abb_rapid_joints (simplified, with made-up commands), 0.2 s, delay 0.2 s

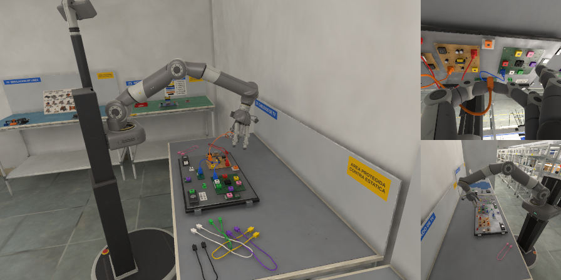R joints 28 55 0 62 -41 102 50, 577 -328 213, -39 1 -92, -26 -96 10, 5, tips 0 -17 157, 30 95 176, 0 12 160, -30 96 176. Torso joints 881. Base. Camera -148 -1444 739, 43 83 -36, 87 -48 -6
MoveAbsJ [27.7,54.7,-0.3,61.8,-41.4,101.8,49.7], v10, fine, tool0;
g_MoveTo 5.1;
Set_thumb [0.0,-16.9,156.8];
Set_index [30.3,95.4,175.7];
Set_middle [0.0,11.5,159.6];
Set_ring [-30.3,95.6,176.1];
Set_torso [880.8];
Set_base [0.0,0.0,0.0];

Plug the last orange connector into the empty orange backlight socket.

MoveAbsJ [27.9,66.3,-1.3,56.2,-39.1,98.5,52.7], v300, fine, tool0;
g_MoveTo 0.0;
Set_thumb [0.0,4.6,141.8];
Set_middle [0.0,-21.7,134.4];
Set_ring [-30.3,96.3,175.4];
Set_base [-0.1,0.0,0.0];
